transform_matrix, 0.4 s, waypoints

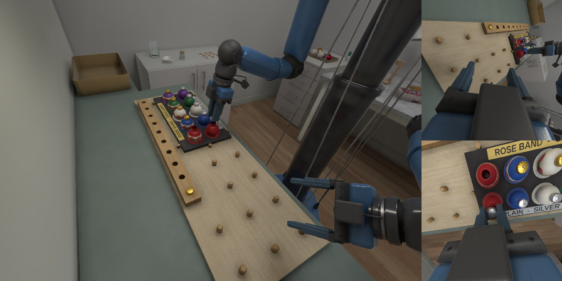R 411 -286 109, 17 -4 -98, -24 -97 0, 23. L 546 110 166, 12 -81 -58, -64 -51 57, 75. Base. Camera 836 130 511, -53 -53 -66, -74 67 7
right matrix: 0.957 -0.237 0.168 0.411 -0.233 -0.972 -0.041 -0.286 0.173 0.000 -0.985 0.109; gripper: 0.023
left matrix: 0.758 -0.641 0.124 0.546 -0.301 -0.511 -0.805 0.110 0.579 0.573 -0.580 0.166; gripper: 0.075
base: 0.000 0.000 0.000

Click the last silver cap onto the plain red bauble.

right matrix: 0.957 -0.237 0.168 0.410 -0.233 -0.972 -0.040 -0.286 0.173 -0.001 -0.985 0.092; gripper: 0.000
left matrix: 0.758 -0.641 0.124 0.545 -0.301 -0.511 -0.805 0.110 0.579 0.573 -0.580 0.167
